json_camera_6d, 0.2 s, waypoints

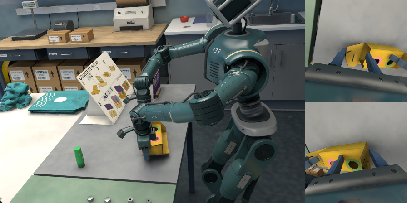R -26 121 1409, 9 98 16, 1 -16 99, 77. L -25 197 1239, 9 74 67, -5 -67 74, 59. Base. Camera 781, -9 -89 -44
{"right": {"position": [-0.026, 0.121, 1.409], "rotation": [-0.996, 0.091, 0.025, 0.010, -0.159, 0.987], "gripper": 0.077}, "left": {"position": [-0.025, 0.197, 1.239], "rotation": [-0.995, 0.100, 0.025, -0.048, -0.667, 0.744], "gripper": 0.059}, "base": [0.000, 0.000, 0.000]}

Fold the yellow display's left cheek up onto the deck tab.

{"right": {"position": [-0.025, 0.131, 1.414], "rotation": [-0.995, 0.098, 0.028, 0.009, -0.188, 0.982], "gripper": 0.077}, "left": {"position": [-0.029, 0.166, 1.251], "rotation": [-0.995, 0.100, 0.026, -0.058, -0.750, 0.659], "gripper": 0.059}, "base": [0.000, 0.000, 0.000]}
